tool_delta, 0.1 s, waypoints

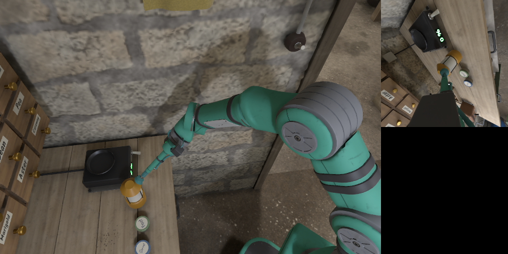R -186 793 371, -65 69 -32, 76 63 -19, 0. Camera 929, -1 80 60, 100 1 0

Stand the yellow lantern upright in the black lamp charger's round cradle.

R500500511502500500500
